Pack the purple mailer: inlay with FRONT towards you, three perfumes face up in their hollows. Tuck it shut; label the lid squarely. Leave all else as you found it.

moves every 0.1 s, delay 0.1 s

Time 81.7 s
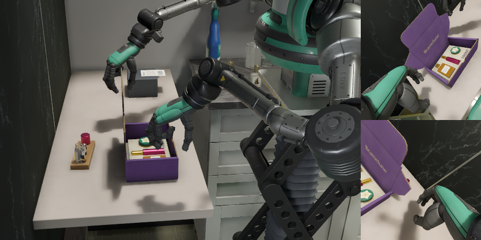C526 R461626575501600500410501457030t515524625i524569625m507570625r490540566l478539560e545564641 L500625483501600500597499475048t515485625i524422626m506422626r491460566l479461559e569580403

B454512455
B454512456
B463510464
B479506478
hold
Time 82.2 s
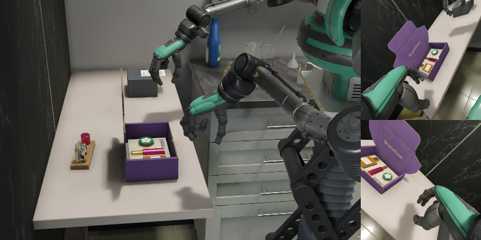C526 R496624587499600500404499471030t515524625i524569625m507570625r490540566l478539560e584563641 L521624491499600500592501461048t515485625i524422626m506422626r491460566l479461559e573580402

R490505501500500498500
hold
hold
hold
hold
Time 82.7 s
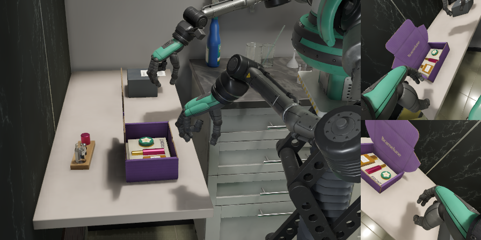C526 R493626588501600500404501471030t515524625i524569625m507570625r490540566l478539560e587564641 L517625491500600500592500460048t515485625i524422626m506422626r491460566l479461559e573580402

hold
hold
hold
hold
R499496497501492500500t500498500i500502500m500502500 L497496499499507500500t500497500i500503500m500503500
